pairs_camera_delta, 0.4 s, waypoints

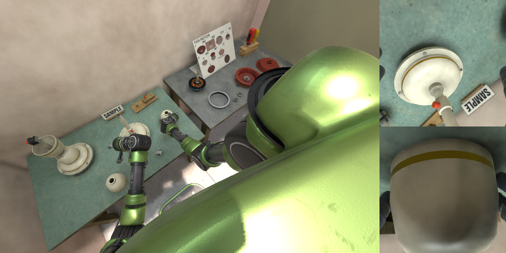R -165 -66 1091, -38 -12 92, -82 50 -28, 102, tips 0 -60 145, 12 61 147, -12 58 147. L -355 127 778, -35 35 87, -93 -26 -27, 126, tips 0 73 146, 12 -72 147, -12 -72 147. Base. Camera 951, 0 -48 -87

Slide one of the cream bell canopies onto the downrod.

R: position x=+0 y=-4 z=-8 grip=-4 thumb thumb_x=+0 thumb_y=+3 thumb_z=+0 index index_x=+0 index_y=-2 index_z=+1 middle middle_x=+0 middle_y=-3 middle_z=+0 | L: position x=+0 y=+5 z=+1 rotation rx=-0.8 ry=-0.3 rz=+1.6 thumb thumb_x=+0 thumb_y=+0 thumb_z=+0 index index_x=+0 index_y=+0 index_z=+0 middle middle_x=+0 middle_y=+0 middle_z=+1 | base forward=+0 left=+0 turn_left=+0.0
